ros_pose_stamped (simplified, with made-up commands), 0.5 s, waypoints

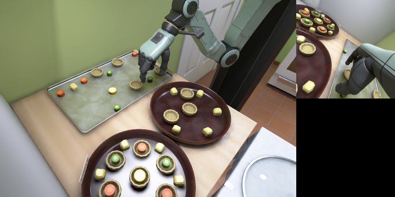R 539 -170 85, 3 1 -100, 99 -17 3, 46, tips 19 11 149, 19 101 150, 8 52 89, -14 49 80. Base. Camera 969 167 511, -54 -44 -71, -68 73 7
pose: {position: {x: 0.5387, y: -0.1697, z: 0.0850}, orientation: {x: 0.764, y: 0.646, z: 0.014, w: 0.007}}
gripper: {position: 0.0463}
thumb: {thumb_x: 0.0195, thumb_y: 0.0113, thumb_z: 0.1488}
index: {index_x: 0.0195, index_y: 0.1009, index_z: 0.1501}
middle: {middle_x: 0.0081, middle_y: 0.0524, middle_z: 0.0895}
ring: {ring_x: -0.0139, ring_y: 0.0486, ring_z: 0.0795}
base: {forward: 0.0000, left: 0.0000, turn_left: 0.000}

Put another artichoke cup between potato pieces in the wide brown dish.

pose: {position: {x: 0.5738, y: -0.2242, z: 0.0695}, orientation: {x: 0.783, y: 0.621, z: 0.013, w: 0.014}}
gripper: {position: 0.0466}
thumb: {thumb_x: 0.0194, thumb_y: 0.0109, thumb_z: 0.1488}
index: {index_x: 0.0195, index_y: 0.1013, index_z: 0.1501}
middle: {middle_x: 0.0081, middle_y: 0.0525, middle_z: 0.0893}
ring: {ring_x: -0.0139, ring_y: 0.0483, ring_z: 0.0791}
